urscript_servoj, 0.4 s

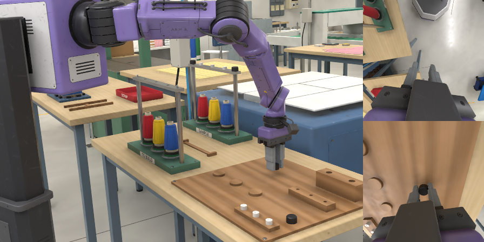R joints 96 62 36 77 -58 -51 -52, 463 -494 33, 0 0 -100, 95 -31 0, 25. L joints 122 89 74 132 -34 -126 -47, 361 330 361, 0 0 -100, -70 72 0, 32. Torso joints 840. Base. Camera -784 -1088 534, 77 58 -25, 59 -81 -6
servoj([1.6697, 1.0766, 0.6290, 1.3467, -1.0185, -0.8890, -0.9087]) # right
rq_move(188) # right
servoj([2.1291, 1.5477, 1.2878, 2.2956, -0.5973, -2.2068, -0.8228]) # left
rq_move(169) # left
set_torso([0.840])
set_base([0.000, 0.000, 0.0000])

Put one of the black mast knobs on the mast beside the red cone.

servoj([1.9058, 1.1413, 0.6363, 1.6296, -1.1429, -1.1040, -0.9391]) # right
rq_move(255) # right
servoj([2.1285, 1.5481, 1.2874, 2.2947, -0.5990, -2.2057, -0.8249]) # left
